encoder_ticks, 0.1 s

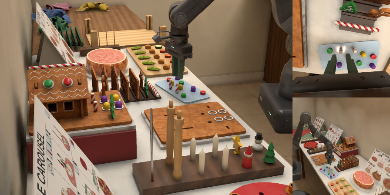R joints 1 35 99 0 46 -32, 488 -72 84, 0 0 -100, 52 -86 0, 25. Torso joints 435. Base. Camera 562 1266 580, 3 -91 -40, -100 -3 0
2058,2447,3179,2045,2568,1687,25,435,0,0,2048

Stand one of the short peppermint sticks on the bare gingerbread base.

2058,2453,3179,2044,2560,1688,25,435,0,0,2048
